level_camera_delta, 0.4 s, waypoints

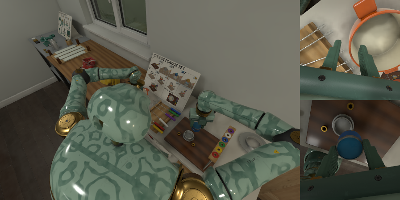R 231 655 391, 0 100 -1, 99 0 -14, 47. L -116 709 658, 0 100 -1, -4 1 100, 34. Base. Camera 824, -3 75 67, 100 4 0

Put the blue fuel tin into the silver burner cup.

R482566509501500500490 L500500500
